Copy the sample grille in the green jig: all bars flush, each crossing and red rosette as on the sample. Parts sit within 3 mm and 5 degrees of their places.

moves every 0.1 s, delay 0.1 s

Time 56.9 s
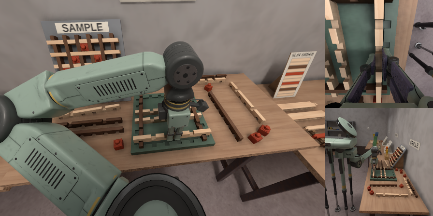C547 R508590304500600500511500401013e421550288 E493547

R500505500
R500504500
R499504500
R499503500
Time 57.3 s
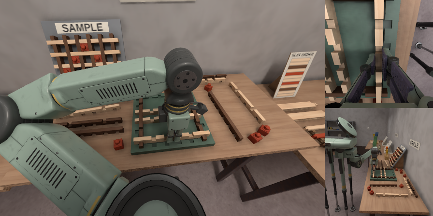C547 R508593304499600500511500401013e421550289 E493547

hold
R500501500
hold
hold
R500501500499500501514
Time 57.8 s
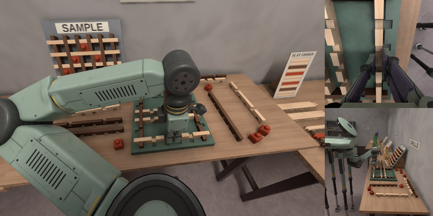C547 R508593304501600500511500401013e421552288 E493547

hold
hold
hold
hold
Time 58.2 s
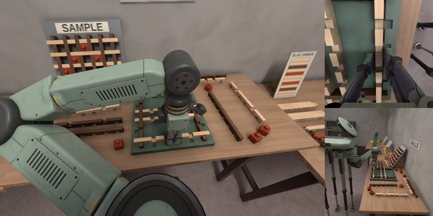C547 R508594304500600499511499401023e421551289 E493547

hold
hold
hold
R500490500
R501480503
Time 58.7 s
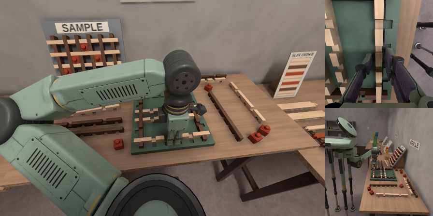C547 R508593304500600499511499401027e421551289 E493547

R509476517
R518479533
R525488547
R528496555501500500496
